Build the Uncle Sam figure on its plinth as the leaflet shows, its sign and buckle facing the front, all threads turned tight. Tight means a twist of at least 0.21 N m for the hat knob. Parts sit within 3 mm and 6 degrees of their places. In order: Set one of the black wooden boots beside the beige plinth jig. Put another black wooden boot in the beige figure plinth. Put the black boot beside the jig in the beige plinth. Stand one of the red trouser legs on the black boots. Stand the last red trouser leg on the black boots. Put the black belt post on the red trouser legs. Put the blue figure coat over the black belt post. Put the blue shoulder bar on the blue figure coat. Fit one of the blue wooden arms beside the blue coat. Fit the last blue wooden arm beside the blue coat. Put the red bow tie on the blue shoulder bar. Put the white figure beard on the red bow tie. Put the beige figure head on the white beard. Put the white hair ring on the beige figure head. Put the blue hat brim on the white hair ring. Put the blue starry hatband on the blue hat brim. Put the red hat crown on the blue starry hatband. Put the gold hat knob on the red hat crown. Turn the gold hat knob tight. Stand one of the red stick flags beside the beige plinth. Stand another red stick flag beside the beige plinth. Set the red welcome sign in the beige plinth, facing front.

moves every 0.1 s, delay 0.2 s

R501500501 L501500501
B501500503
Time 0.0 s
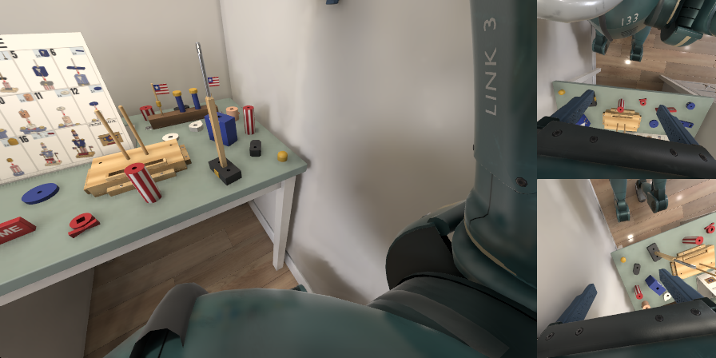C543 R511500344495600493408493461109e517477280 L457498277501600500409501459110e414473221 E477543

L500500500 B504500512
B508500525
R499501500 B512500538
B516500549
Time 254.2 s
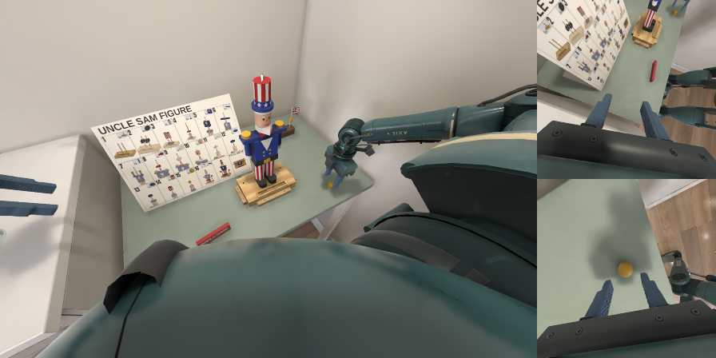C551 R559636354500600500530500405048e609543312 L396579295544582536563500422051e373527200 E471552

R504518501
R504516501
R503512501
R502509501
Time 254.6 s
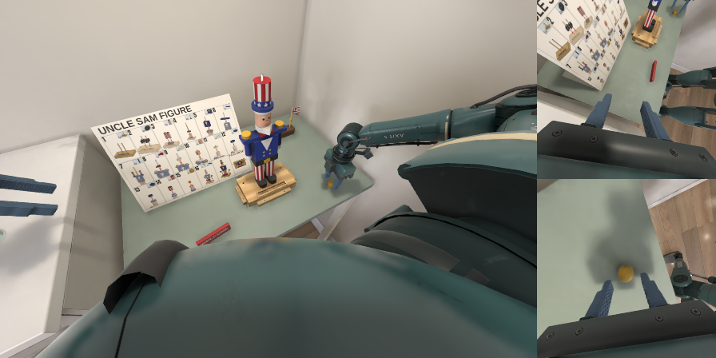C551 R560641354500600500530500405048e608544313 L396579295544582536563500422051e373527200 E471552

R502507500
R502505500
hold
R500501500
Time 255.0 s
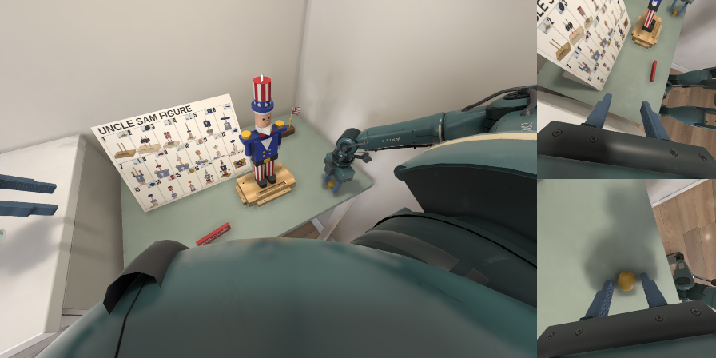C551 R561645355500600500530500405048e606545315 L396579295544582536563500422051e373527200 E471552

R500500500499500500460
R500500500499500500460
R500500500500500500460
R500500500500499500462
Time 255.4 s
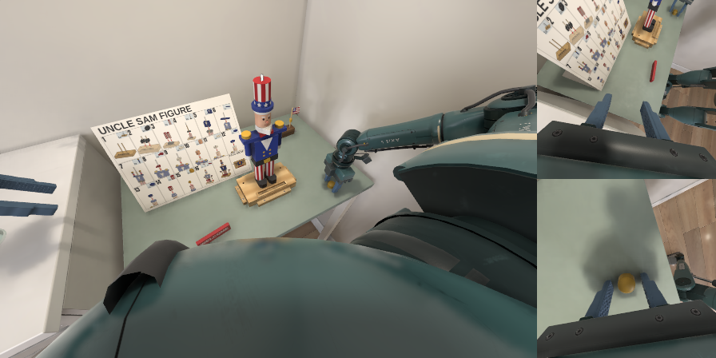C551 R561646355500600500530500405047e606545315 L396579295544582536563500422051e373527200 E471552

R500500500
R500500500500500500500
hold
hold
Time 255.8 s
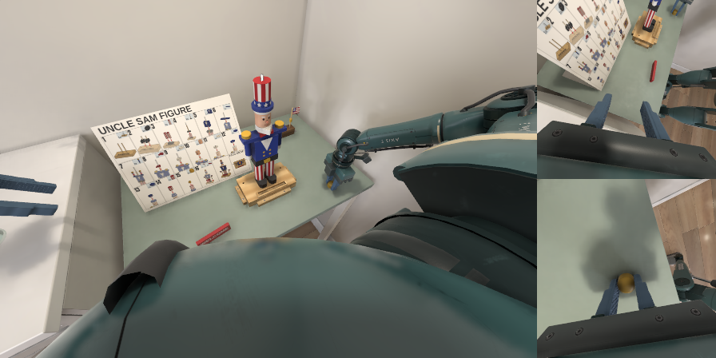C551 R561646355500600500531499405026e606545315 L396579295544582536563500422051e373527200 E471552

R500491500
R499480500
R497466500500499500500
R496457500500498500500
R494449500500497500500
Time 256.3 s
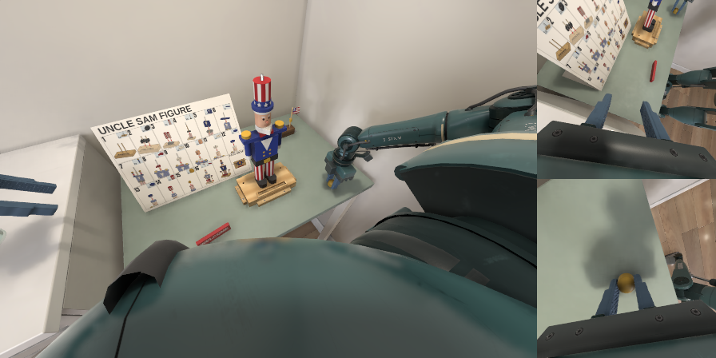C551 R561642355500600500530500405026e607544313 L396579295544582536563500422051e373527200 E471552

R492444500500496500500
R490441499500495500500
R488441499499494500500
R486442499499494500500
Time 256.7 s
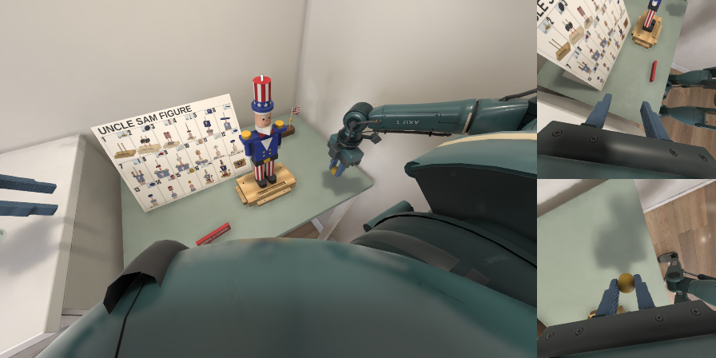C551 R559622355500600500534500406026e612541308 L396579295544582536563500422051e373527200 E471552

R484443500499493500500
R483444500500493500500
R481444499500493500500e490489513 Le501500500
R478446498500493500500
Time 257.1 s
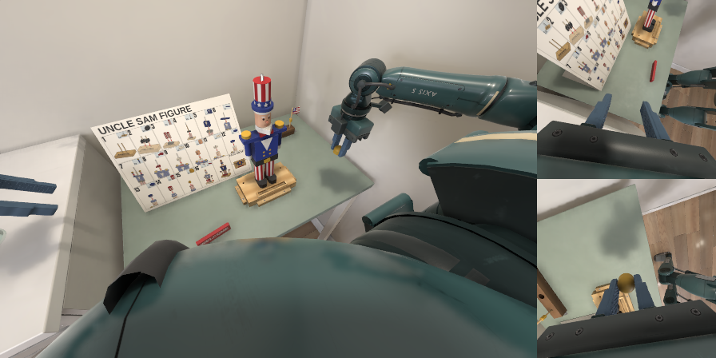C551 R554597354500600500543500409026e612539307 L396579295544582536563500422051e373527200 E471552

R475445499500492500500
R473448498500491500500
R471451498500490500500
R466453498500490500500
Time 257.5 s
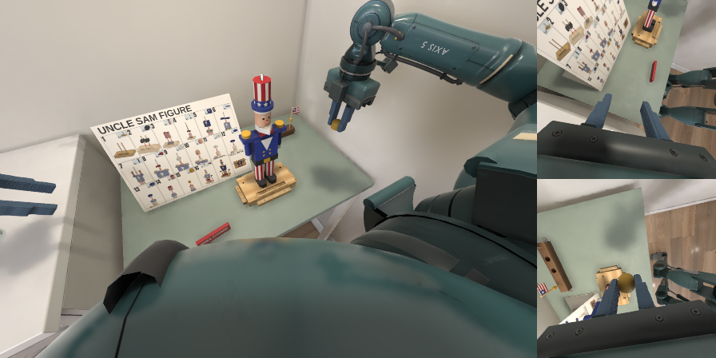C551 R545574354500600501552500415026e607534314 L396578295544582536563500422051e373527200 E471552

R463456498500490500500
R459461497500489500500
R456466496500488500500e463470517
R452473496500488500500e461464512
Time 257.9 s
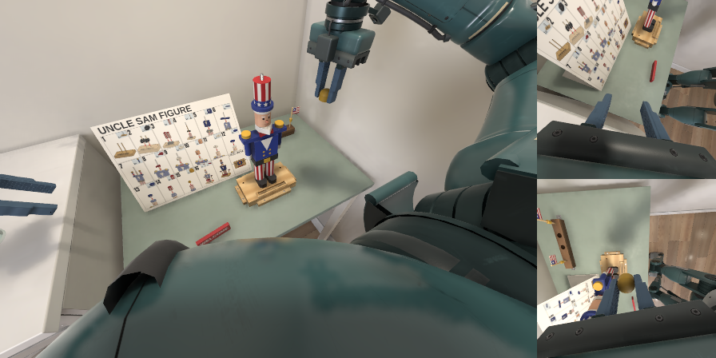C551 R531554352500600501564500423026e596525323 L396578295544582536563500422051e373527200 E471552

R449478497500488501500e460464508
R448485498500488501500
R449490499500488500500e456481508
R458497502500489500500e463484504
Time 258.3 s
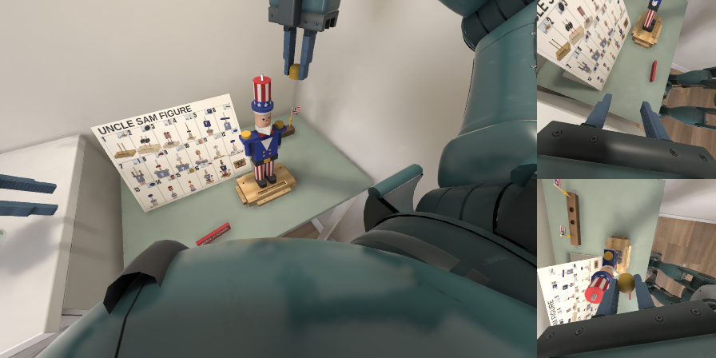C551 R511542350500600500576500435026e579512329 L396579295544582536563500422051e373527200 E471552

R470501505501492501500e474489502
R487503509501496501500
R499503510
R503503508
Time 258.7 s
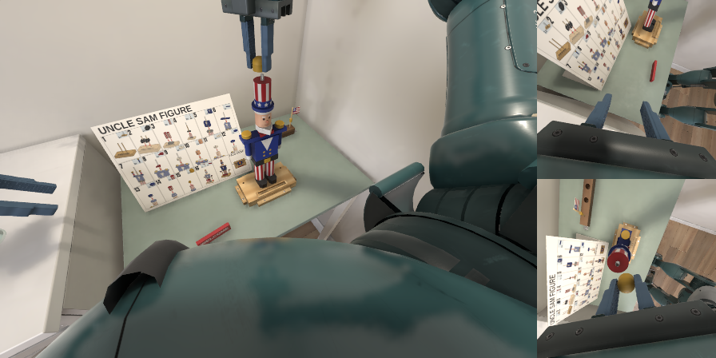C551 R494540351500600500585500448026e564505331 L396579295544582536563500422051e373527200 E471552

R502502505
hold
R501500501
hold
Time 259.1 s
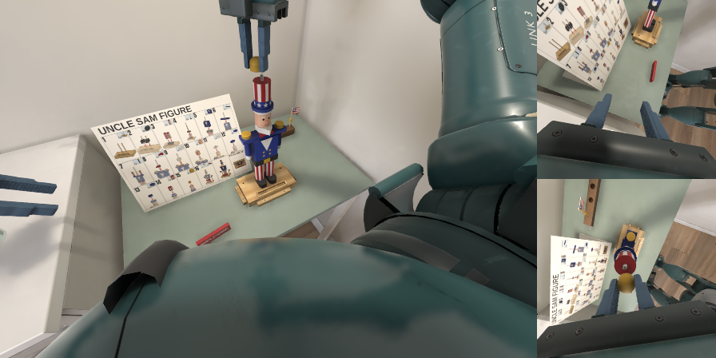C551 R493541354500600501586500449026e563506331 L396579295544582536563500422051e373527200 E471552

hold
hold
R503501504
R506503508499500500500
R506505508499500499500
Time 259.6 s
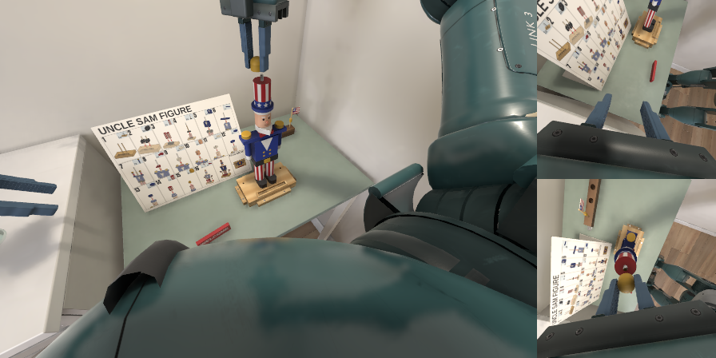C551 R494541354500600501586500449026e563506331 L396579295544582536563500422051e373527200 E471552

R504506506
R502507503
R501507501
R500507500
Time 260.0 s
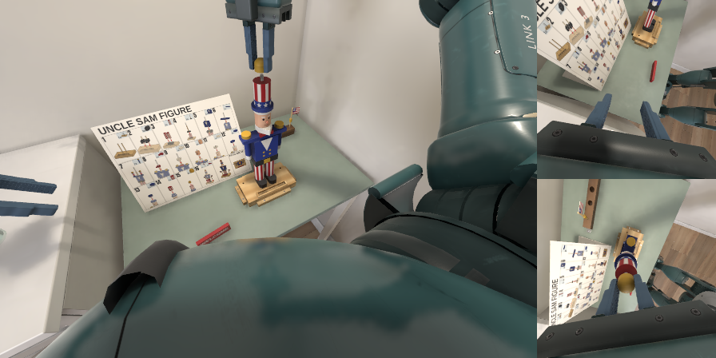C551 R496543357501600500586499449026e563507332 L396579295544582536563500422051e373527200 E471552

R499507500
R500505500
hold
hold
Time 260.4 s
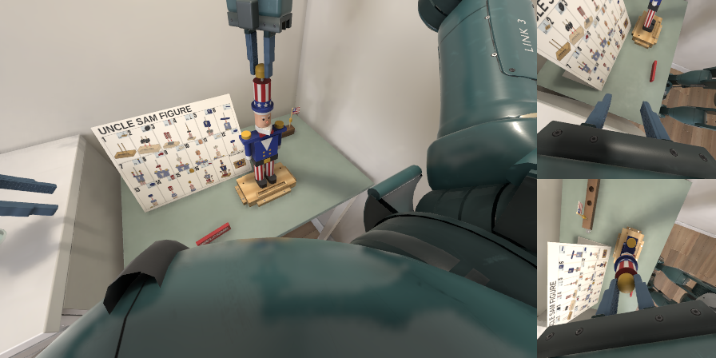C551 R496546357501600500586499449026e564508332 L396579295544582536563500422051e373527200 E471552

hold
R499500500500521500500
R500500500500543500500
R500500500500553500500
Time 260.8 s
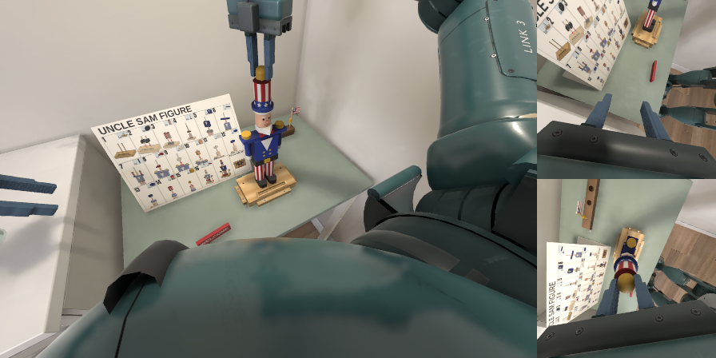C551 R496546357501600500586499449026e565509332 L396579295544582536563500422051e373527200 E471552

R500500500501550500500
R500500500500533500500e500493496
R500500500500513500500
hold
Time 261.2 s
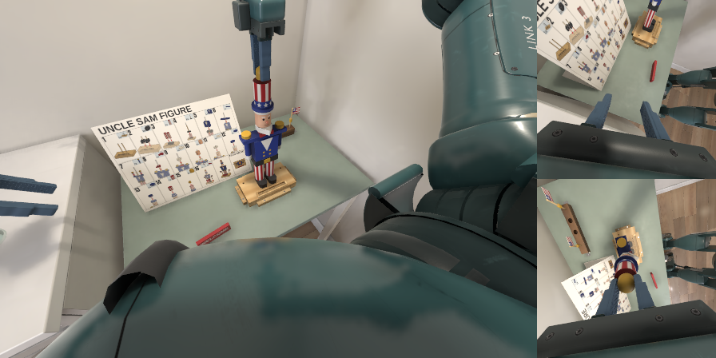C551 R496546357500600500537500407026e565507332 L396579295544582536563500422051e373527200 E471552

hold
R500500500500500500510
R500500500500496500509
R500500500500478500500
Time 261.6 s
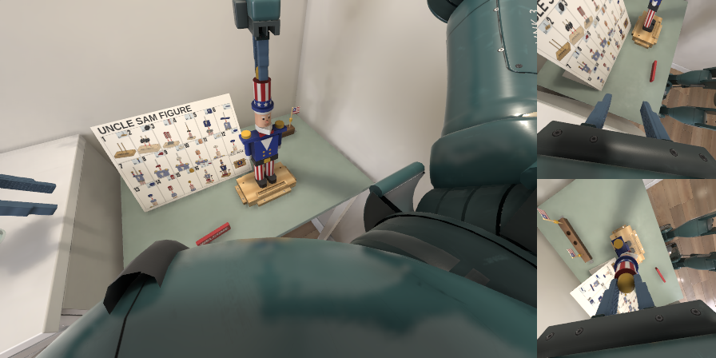C551 R496546357500600500526500403026e565505331 L396578295544582536563500422051e373527200 E471552

R500500500500458500500
R500500500500447500500
R500500500500445500500
R500500500500444500500
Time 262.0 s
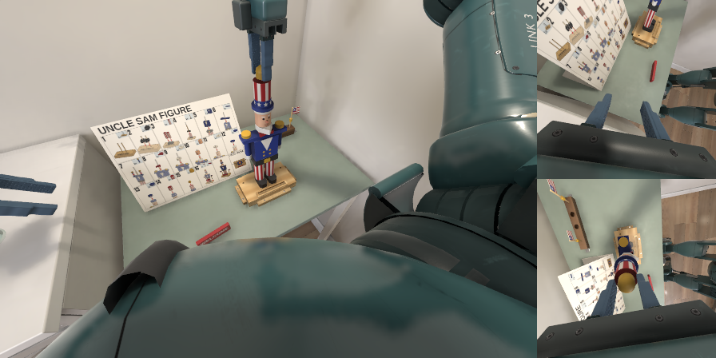C551 R496546357501600500561500421035e565507331 L396578295544582536563500422051e373527200 E471552

R500500500500444500500
R500500500499445500500e499503502
R500500500499445500500
R500500500500445500500
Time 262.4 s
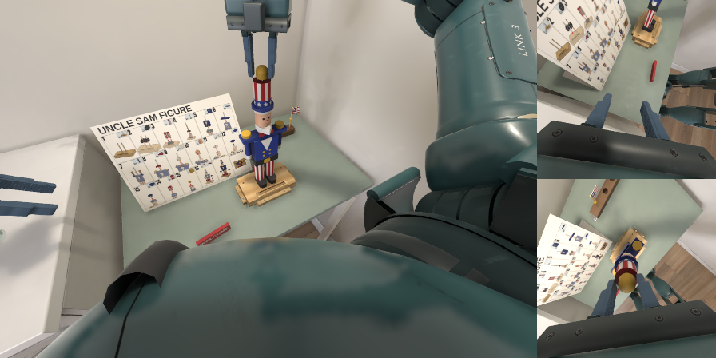C551 R496546357500600500599500489035e564510333 L396578295544582536563500422051e373527200 E471552

R500500500500444500500
R500500500500444500500
R500500500499445500500e499499500
R500500500499445500500e501495498
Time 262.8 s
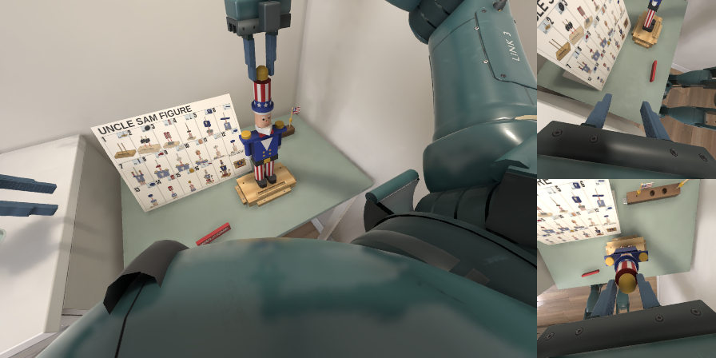C551 R496546357500600500578500563035e564512334 L396579295544582536563500422051e373527200 E471552

R500500500500445500500
R500500500500444500500
R500500500499444500500e500500500
R500500500499445500500e500495498
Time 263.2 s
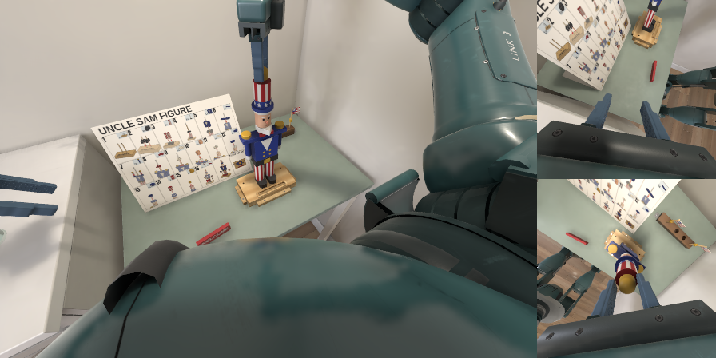C551 R496546357501600500510499600035e564512334 L396579295544582536563500422051e373527200 E471552

R500500500499445500500
R500500500499445500500
R500500500499445500500e500500500
R500500500500444501500e501495498
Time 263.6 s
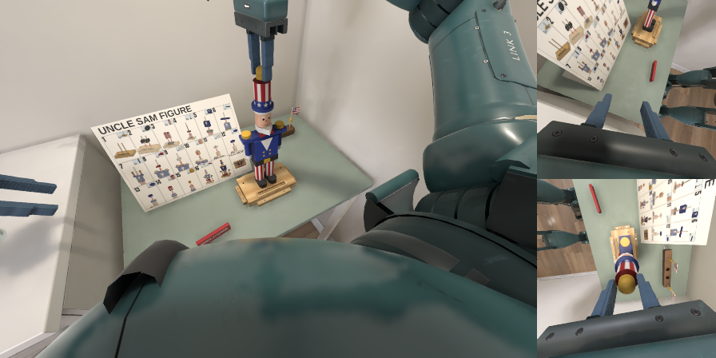C551 R496546357501600500436501576035e564512334 L396579295544582536563500422051e373527200 E471552

R500500499500444501500
R500500500499445500500
R500500501499445500500e499499500
R500500500500444500500e500494498
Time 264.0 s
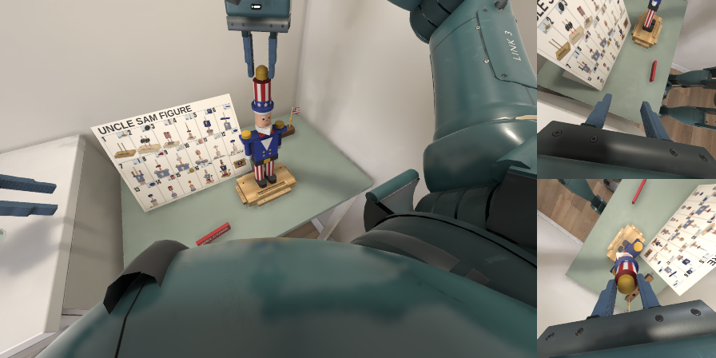C551 R496546357500600500400500507035e564512334 L396579295544582536563500422051e373527200 E471552

R500500499500448500500
R500500500500467500500
R500500501500487500500
hold
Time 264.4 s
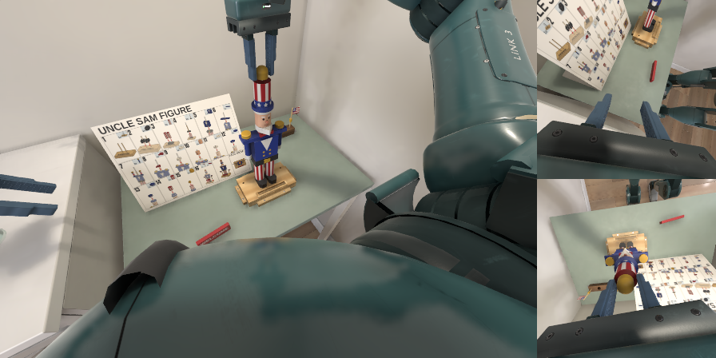C551 R496546357501600500422500438035e564512334 L396579295544582536563500422051e373527200 E471552

hold
R500500500500500500465
hold
hold
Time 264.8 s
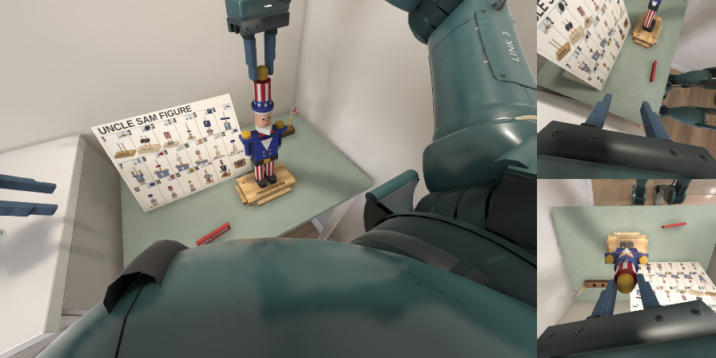C551 R496546357501600500425500434035e564512334 L396579295544582536563500422051e373527200 E471552

hold
R500500500500504500500
R500500500500523500500
R500500500500543500500
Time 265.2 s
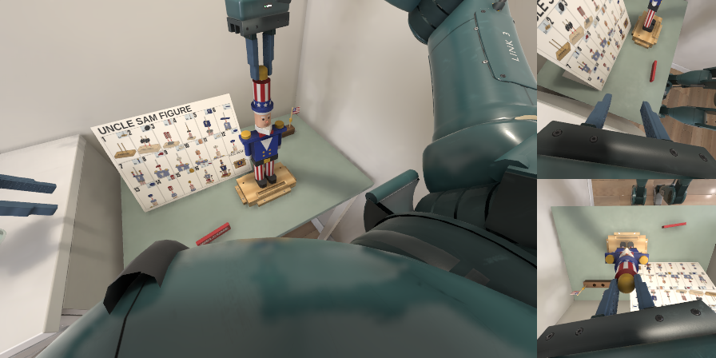C551 R496546357501600500425500434027e564512334 L396579295544582536563500422051e373527200 E471552

R500500500500553500500e501492497
R500500500500555500500
R500500499500555500500
R500500500501555500500
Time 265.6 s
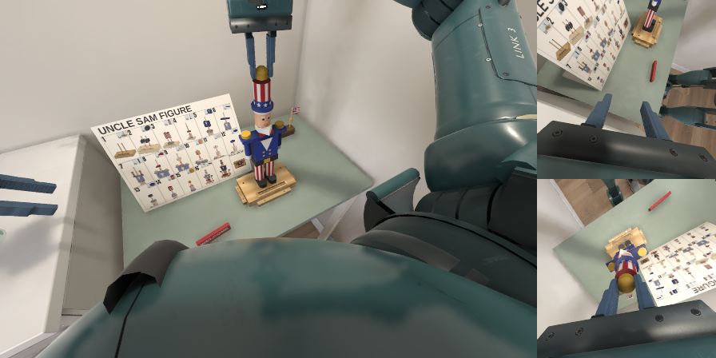C551 R496546357500600500401500488027e564511333 L396579295544582536563500422051e373527200 E471552

R500500500500555499500e500492496
R499500500500555500500
R500500500501555500500
R500500500501555500500
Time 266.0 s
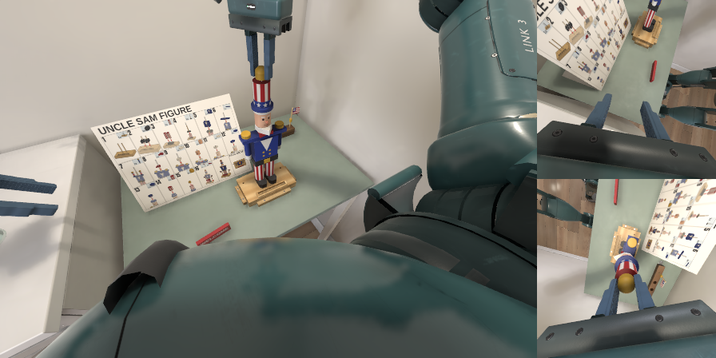C551 R496546357500600500421500562027e565508332 L396579295544582536563500422051e373527200 E471552

R500500500500556500500e500492496
R500500500500556500500
R500500500500555500500
R500500500501555499500
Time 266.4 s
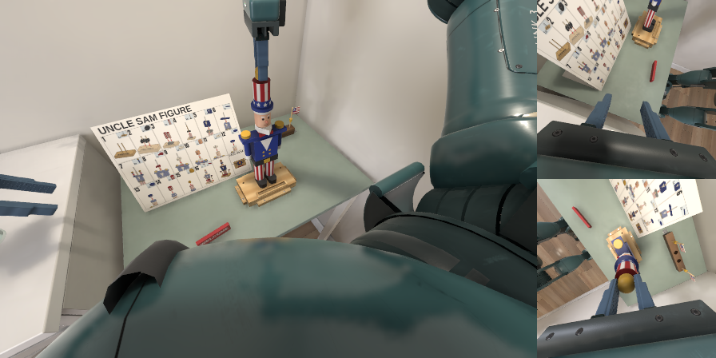C551 R496546357500600500489500599027e565505331 L396579295544582536563500422051e373527200 E471552

R500500500501556499500e499490495
R500500500501555500500
R500500500501555500500
R500500500500555500500e498490495
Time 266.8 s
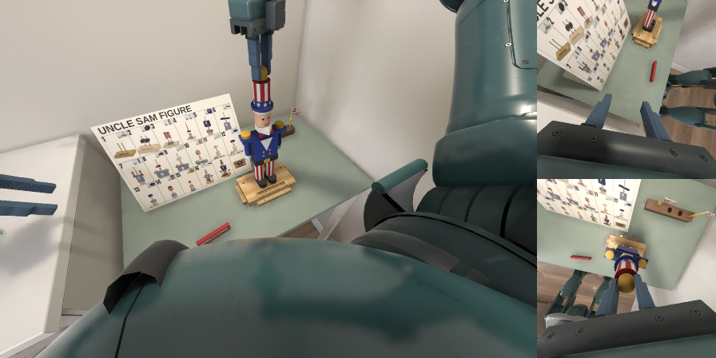C551 R496546357500600500563500577027e565502329 L396579295544582536563500422051e373527200 E471552

R500500500500556500500
R500500500501555499500
R500500500501555499500
R500500501500556500500
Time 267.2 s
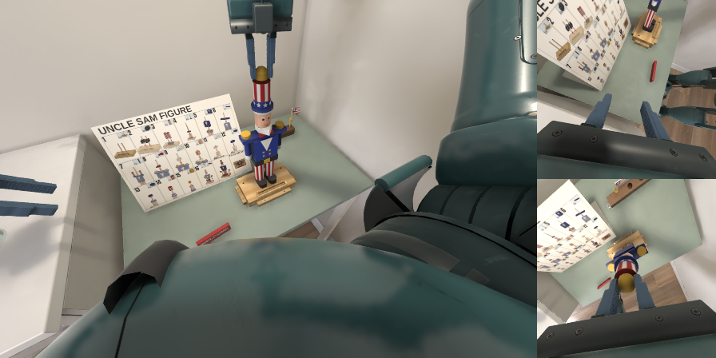C551 R496546357500600500600500509027e565499327 L396579295544582536563500422051e373527200 E471552

R500500500500556500500e496489493
R500500500500555499500e497492495
R500500500500555500500
R500500500500551500500
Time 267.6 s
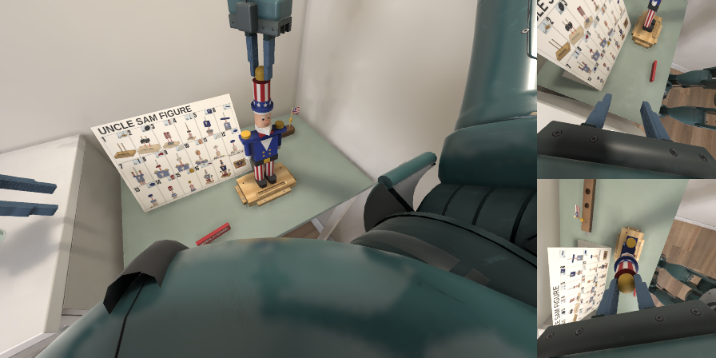C551 R496546357500600500576500435027e564495325 L396579295544582536563500422051e373527200 E471552

R500500500500533500500
R500500500500513499500
hold
R500500500500500500500
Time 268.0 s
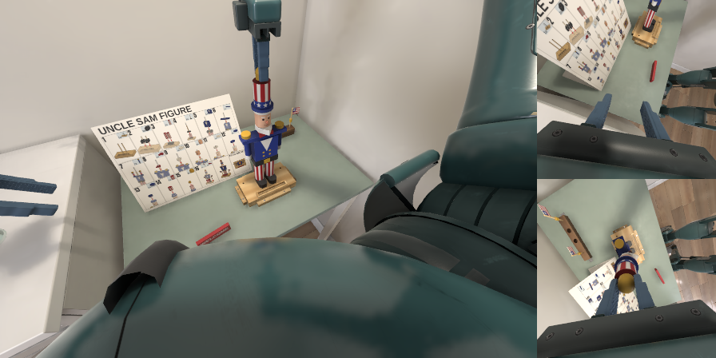C551 R496547357501600500528500404027e563493323 L396579295544582536563500422051e373527200 E471552

hold
R500500500500500500510
R500500500500500500508
R500500500500497500500
R500500500500479500500
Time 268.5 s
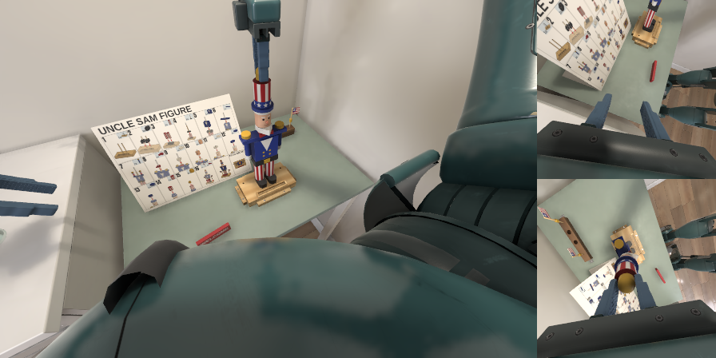C551 R496547357501600500527500404033e563493323 L396579295544582536563500422051e373527200 E471552

R500500500499459500500
R500501500499448500500
R500500500500446500500
R500500499500446500500
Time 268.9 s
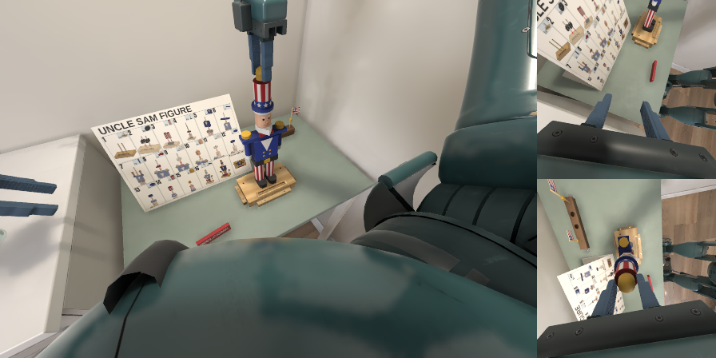C551 R496547357501600500561499421035e563495325 L396579295544582536563500422051e373527200 E471552

R500500500499446500500
R500501500499446500500
R500500500499446501500
R500500500500446500500e501506503
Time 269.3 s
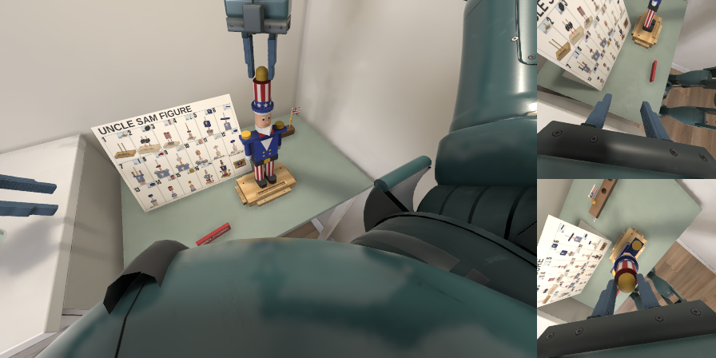C551 R496547357501600500599499487035e564499328 L396579295544582536563500422051e373527200 E471552

R500500500500446500500
R500500500500446500500
R500500500499446500500
R500500500499446500500e500506503
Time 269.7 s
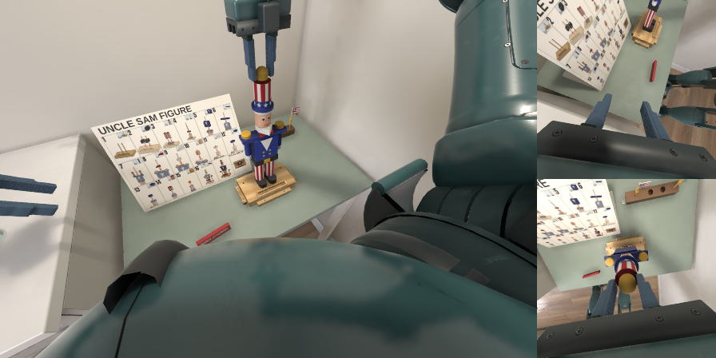C551 R496547357501600500580499560035e565502329 L396579295544582536563500422051e373527200 E471552

R500501500499446500500
R500500500500446500500
R500500500500446500500
R500500500499446500500e500505502
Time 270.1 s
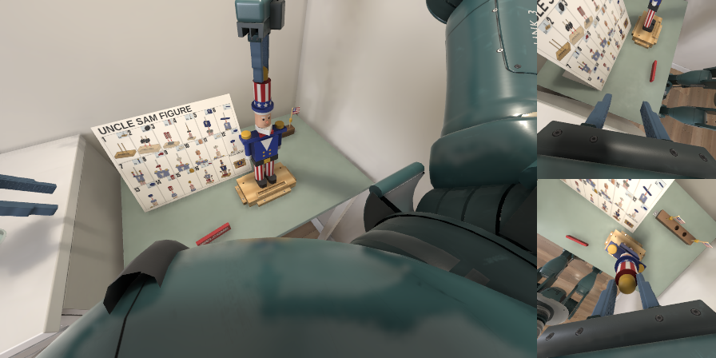C551 R496547357501600500515500599035e565506331 L396579295544582536563500422051e373527200 E471552

R500501500499446500500
R500500500499446500500
R500500500500446500500
R500500500499446500500e499504502
